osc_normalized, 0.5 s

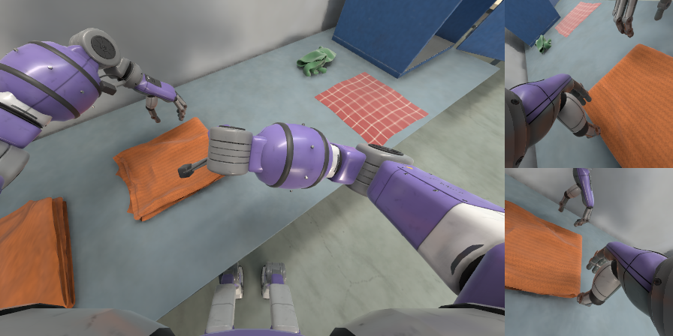R 398 86 912, 7 3 -100, 96 29 7, 55, tips 15 12 124, 21 82 125, 4 82 125, -12 82 122. L 550 276 907, -8 18 -98, -39 90 20, 54, tips 15 -12 124, 21 -81 126, 4 -82 125, -13 -82 121. Base. Head 0 62. Camera 139 0 1323, 47 0 -88, 0 -100 0

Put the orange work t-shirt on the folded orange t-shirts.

[0.071, -0.054, -0.030, 0.029, 0.076, -0.525, -0.15, 0.000, 0.000, 0.000, 0.000, 0.000, 0.000, 0.000, 0.000, 0.000, 0.000, 0.000, 0.000, 0.103, -0.118, -0.032, -0.031, -0.011, 0.065, -0.14, 0.000, 0.000, 0.000, 0.000, 0.000, 0.000, 0.000, 0.000, 0.000, 0.000, 0.000, 0.000, 0.000, 0.000, 0.000, 0.000, 0.000]
